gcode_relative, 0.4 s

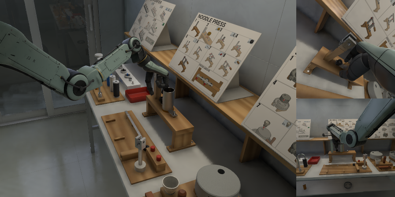R 719 306 181, -1 -16 -99, 99 -11 1, 22, tips 19 27 149, 20 84 150, 8 52 89, -14 47 85. Camera 279 -692 746, 32 81 -49, 94 -35 2

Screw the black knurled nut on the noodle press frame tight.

G91 G1 X-78.1 Y-41.7 Z-9.0 A-0.6 B0.1 C-2.1 S22.7
M100 (ring) 0.7 0.6 -3.0
